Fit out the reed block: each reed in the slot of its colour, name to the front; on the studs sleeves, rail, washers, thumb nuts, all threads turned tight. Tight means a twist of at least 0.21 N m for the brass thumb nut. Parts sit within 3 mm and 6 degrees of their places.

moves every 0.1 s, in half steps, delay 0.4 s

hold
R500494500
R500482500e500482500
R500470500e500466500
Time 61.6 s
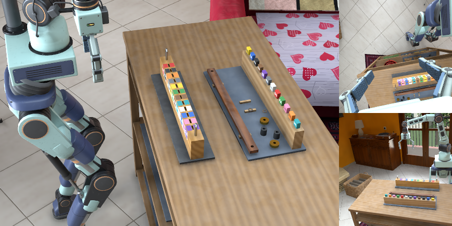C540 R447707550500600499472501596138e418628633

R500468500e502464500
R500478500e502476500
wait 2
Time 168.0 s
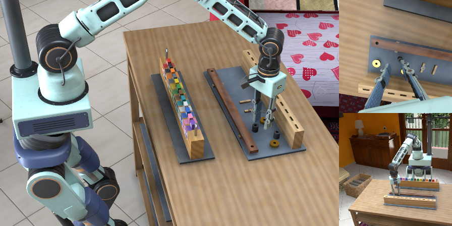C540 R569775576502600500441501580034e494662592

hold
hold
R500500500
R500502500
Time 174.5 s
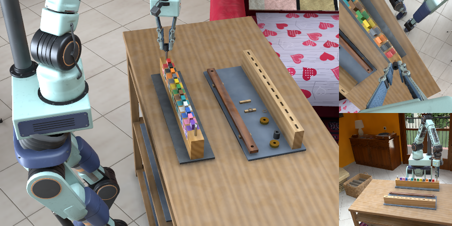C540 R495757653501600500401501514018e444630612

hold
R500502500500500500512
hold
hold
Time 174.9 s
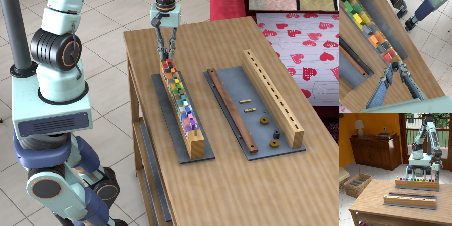C540 R495764653501600501401501514018e446632614

hold
R500484500
R500456500
R502430500
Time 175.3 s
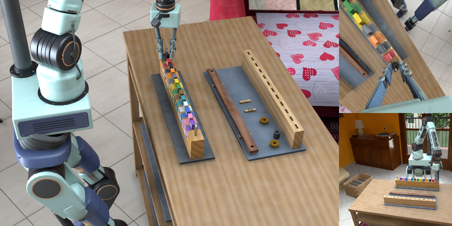C540 R495764653501600501401501514030e446632614

R505412497500502500500
R514412484498506500500
R531416469498510500500
R550440452498516500500
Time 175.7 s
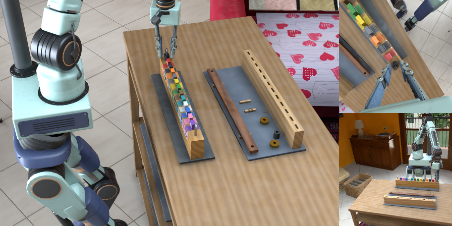C540 R495758653501600501401501514030e443629610

R565472438500522502500
R573494430500524502500
R576502427500524500500e530508505
R576502427498524499500
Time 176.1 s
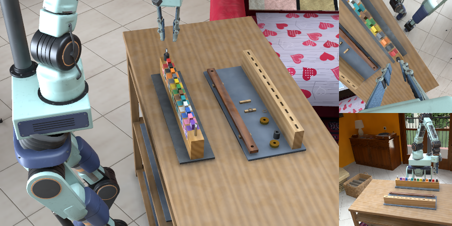C540 R500739648502600501402501520030e440624601

R573500430498524499500
R576500425500524500500
R576500427500524500500
R576500425500524498500
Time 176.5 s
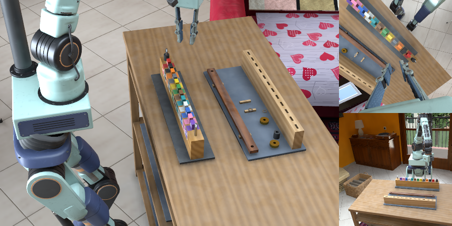C540 R516737633501600501407500537030e446626601

R575500429500524498500
R573500430500524498500
R576502427500524498500
R576500427500524500500e556536494
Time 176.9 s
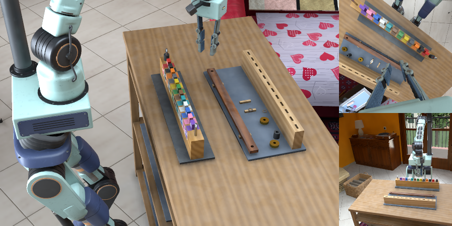C540 R533737617501600501416500554030e456630600

R576500427500524500500
R576500427500524498500
R574500427500524498500
R573500430500524498500
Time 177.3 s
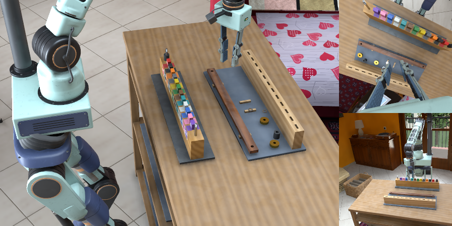C540 R549737601501600500427501568030e469637599

R574502427500526498500
R568520435500522498500
R555550447500516498500
R539578465500512498500
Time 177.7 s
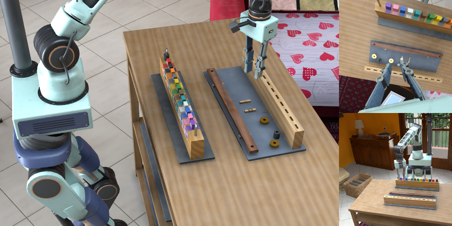C540 R566737585501600500440500580030e483647594

R525596477500508498500
R514600490500504498500e524544504
R505598497e519540510
R502582500
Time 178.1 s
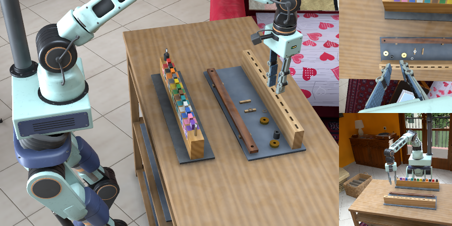C540 R578742573500600500452501588030e492658588

R500566500
R500546502
R498538500
R500526500
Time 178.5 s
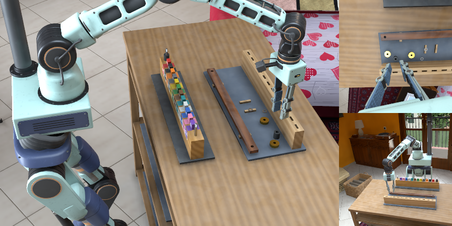C540 R582765570501600499456501590030e500671587

hold
hold
hold
hold
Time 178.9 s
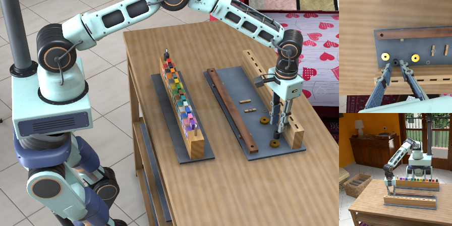C540 R582776570501600499456501590030e501674587

R500514500
R500528500
R500532500
R500526500
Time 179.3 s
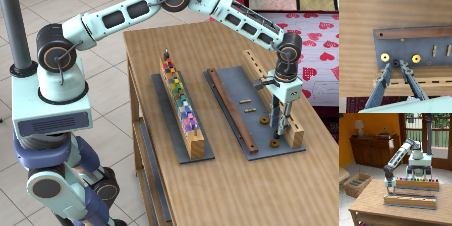C540 R582776570501600499456501590030e501674587

R500516500
hold
hold
hold
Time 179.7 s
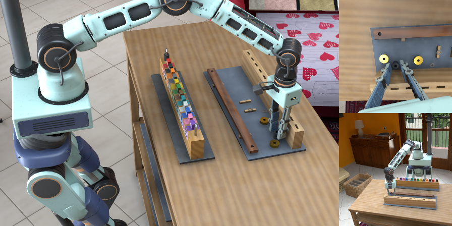C540 R582782570501600499455501590030e503678587

R500500500500500500470
hold
hold
hold
hold
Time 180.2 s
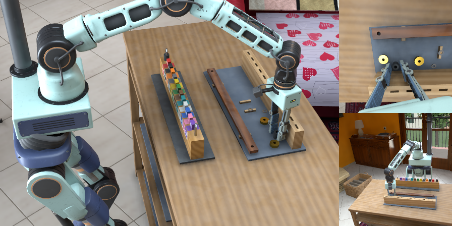C540 R582783570501600499455501590030e503678587

hold
R500486500
R500460500
R500438500
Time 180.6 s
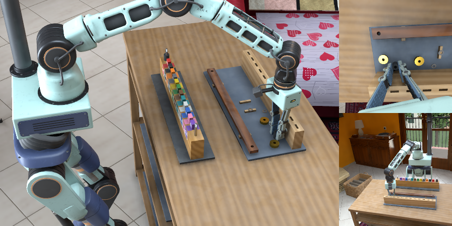C540 R582783570501600499455501590019e503678587

R500428500
R496422499
R489416497500496502500e478458503
R476410494500490500500e468444506
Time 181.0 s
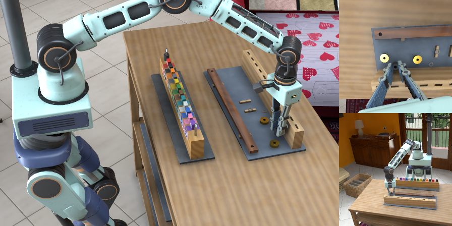C540 R582775570502600499456501590018e501674587

R454416489500480500500e455426503
R436436483500474502500e448424499
R424458478500468502500e446426497
R420482477499466502500
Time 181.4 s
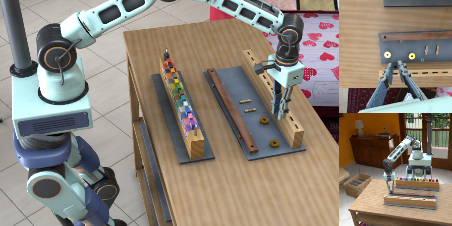C540 R580757569502600499452501588018e496663588

R420494477499464502500
R422500479500466502500
R420500477500466502500
R418500478499466502500
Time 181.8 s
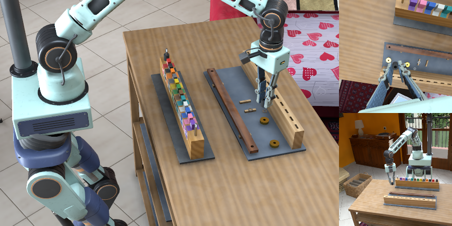C540 R564747564502600500434502575018e483646587

R418500480499464502500
R420500479500464502500
R420500477500466502500
R417504476500466500500
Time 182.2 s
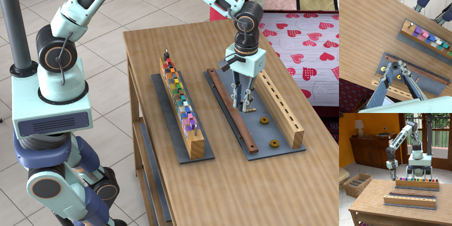C540 R546747559502600500416502555018e472635583

R422506479500466500500
R433510482499470502500
R451516488499480502500
R471516493500488502500
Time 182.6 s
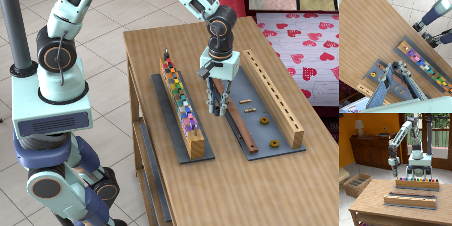C540 R528748555502600500405502530018e460627578

R489508497
hold
hold
R500500500
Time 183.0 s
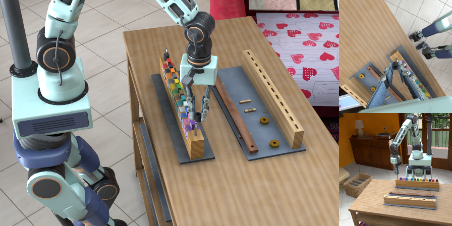C540 R518750552501600500401501515018e454624576

R500502500
R500506500498500499500
R500510500
R500514500
R500512500
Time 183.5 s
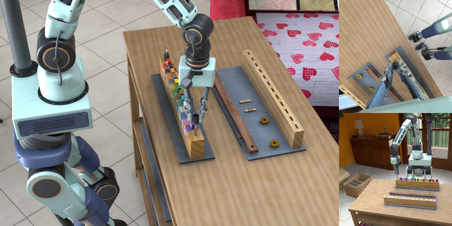C540 R517751551501600500401501513018e454624575

R500506500
hold
hold
R500522500
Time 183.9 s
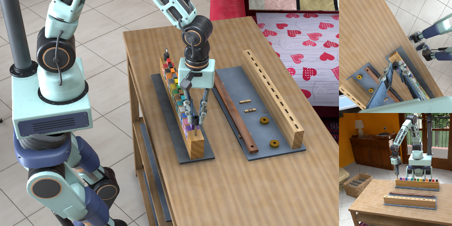C540 R517753551501600499401501513018e455625575

R500544500e533516506
R500550500e536518505
R500542500e529516501
R500524500
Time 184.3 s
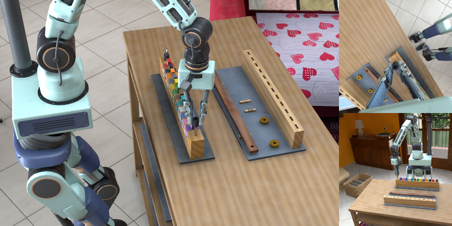C540 R517755551501600499401502513018e457625575

R500508500
hold
hold
R500500500500500500525
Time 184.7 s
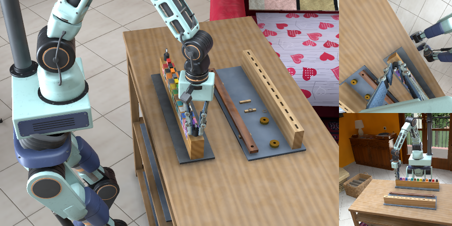C540 R517764551501600499401501513018e463629576

hold
hold
hold
hold
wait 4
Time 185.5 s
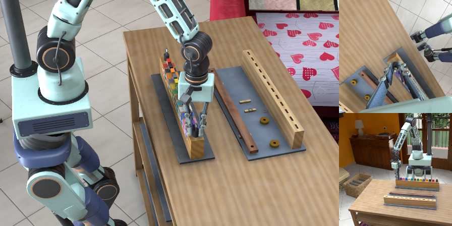C540 R517764551502600499401502513018e463629576

hold
R500496500
R500472500
R503446503
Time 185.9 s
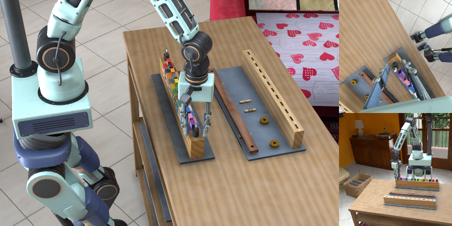C540 R517764551502600499401502513043e463629576

R515438525500494500500
R532444552500490500500
R543466572500486502500
R550486582500482502500
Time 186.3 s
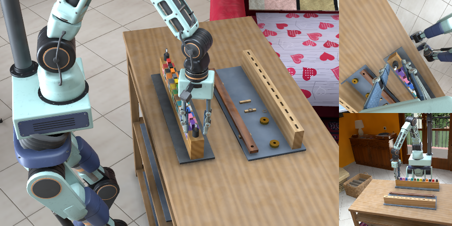C540 R517758552502600499401502513044e459626576

R554496589500482500500
R554498589500482500500
R551500588502482500500
R553504586502482500500
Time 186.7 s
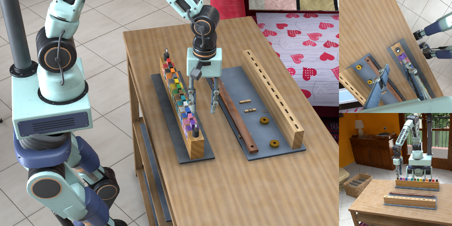C540 R524750563501600499400501505044e456625579

R553512586502482500500
R550524584500484500500e541536541
R543548572500486500500e545542540
R533570556501488498500e547544531
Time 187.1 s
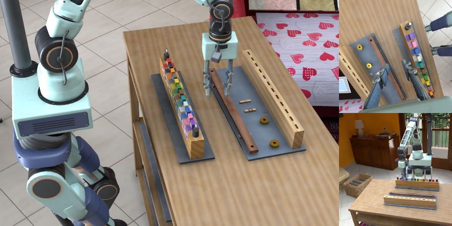C540 R537750585501600499401501490044e464631587

R524588537501492498500e547548523
R514590521501496498500e543546516
R506574509e532536511
R502554501
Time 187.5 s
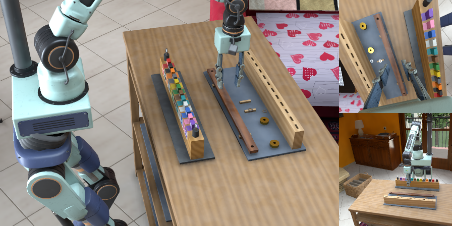C540 R546757600500600499402500480044e472637594

R500526500
hold
hold
hold
